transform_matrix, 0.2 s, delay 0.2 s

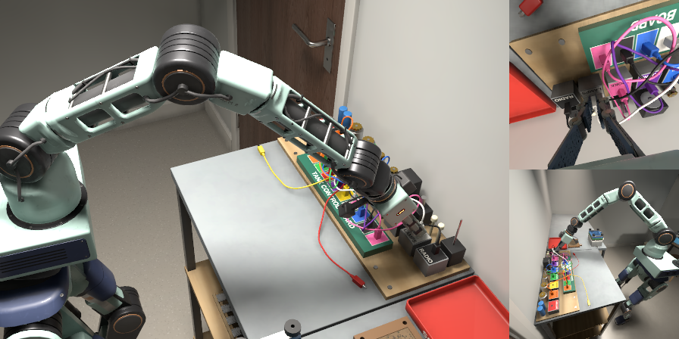R 730 -194 77, 57 5 -82, -9 100 1, 11. Base. Camera 159 -909 1009, 22 71 -67, 95 -30 0
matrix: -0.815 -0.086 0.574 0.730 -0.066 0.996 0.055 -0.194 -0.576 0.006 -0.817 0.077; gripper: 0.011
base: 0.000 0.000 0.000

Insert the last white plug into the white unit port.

matrix: -0.816 -0.085 0.571 0.729 -0.066 0.996 0.055 -0.195 -0.574 0.007 -0.819 0.078; gripper: 0.021
